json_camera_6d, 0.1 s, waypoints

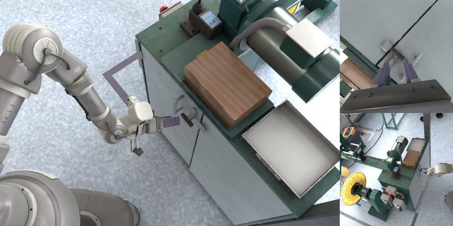R 8 26 1024, 82 -11 57, -57 -4 82, 38. Camera 1316, 0 -39 -92
{"arm": {"position": [0.008, 0.026, 1.024], "rotation": [0.068, 0.994, 0.091, -0.572, -0.036, 0.819], "gripper": 0.038}}

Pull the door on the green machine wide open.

{"arm": {"position": [0.004, 0.009, 1.017], "rotation": [-0.159, 0.969, 0.190, -0.665, -0.248, 0.705], "gripper": 0.038}}
